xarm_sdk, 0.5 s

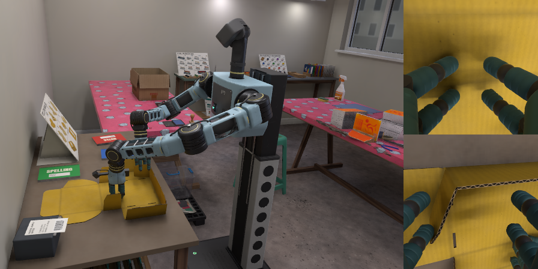R 437 -92 72, -1 29 -96, 1 96 29, 75, tips 18 -45 131, 19 45 132, -19 45 131, -19 -46 131. L 572 33 23, 1 -26 -97, -1 -97 26, 22, tips 19 19 131, 19 -19 131, -19 -19 131, -19 19 131. Base. Camera 703 1252 729, -36 -87 -34, -93 36 6
right.set_servo_cartesian([436.7, -92.1, 72.3, 163.2, -0.6, 179.8])
right.set_gripper_position(567)
right.move_thumb(18.4, -45.2, 131.3)
right.move_index(18.6, 45.5, 131.6)
right.move_middle(-18.6, 45.3, 131.3)
right.move_ring(-18.6, -46.5, 130.9)
left.set_servo_cartesian([571.9, 33.5, 22.7, 165.0, -0.4, -0.2])
left.set_gripper_position(169)
left.move_thumb(18.6, 19.2, 130.9)
left.move_index(18.6, -19.2, 131.4)
left.move_middle(-18.6, -19.0, 131.2)
left.move_ring(-18.6, 19.2, 131.1)
base.move(0.0, 0.0, 0.0)

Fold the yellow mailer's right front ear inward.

right.set_servo_cartesian([460.2, -82.7, 23.2, 179.8, 0.0, 179.7])
right.move_thumb(18.4, -45.4, 131.3)
right.move_index(18.6, 45.8, 131.6)
right.move_middle(-18.6, 45.6, 131.3)
right.move_ring(-18.6, -45.6, 131.0)
left.set_servo_cartesian([570.6, 34.0, 9.7, 164.2, -0.2, -0.5])
left.set_gripper_position(194)
left.move_thumb(18.6, 19.3, 130.3)
left.move_index(18.6, -22.4, 133.3)
left.move_middle(-18.6, -41.6, 134.0)
left.move_ring(-18.6, 19.4, 131.4)
base.move(0.0, 0.1, 0.0)
